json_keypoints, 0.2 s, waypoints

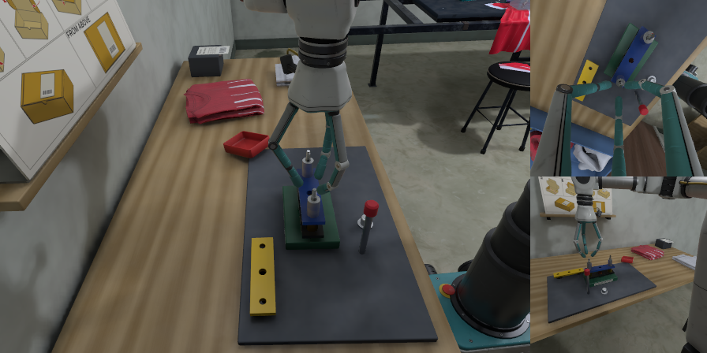R 525 41 164, 1 0 -100, -100 9 0, 29, tips 0 -22 199, 17 10 199, -17 10 199. Camera 626 473 542, -4 -77 -64, -100 8 -4
{"arm": {"points": [524.5, 40.9, 283.6, 549.2, 39.4, 163.7, 500.9, 43.5, 163.5], "thumb": [0.0, -22.4, 198.7], "index": [17.0, 9.9, 198.5], "middle": [-17.2, 10.1, 198.6]}}

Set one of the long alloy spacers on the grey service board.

{"arm": {"points": [521.2, 38.6, 278.2, 547.5, 36.3, 158.2, 494.0, 41.0, 158.3], "thumb": [0.0, -23.9, 199.8], "index": [20.2, 11.9, 199.5], "middle": [-20.2, 11.5, 199.6]}}
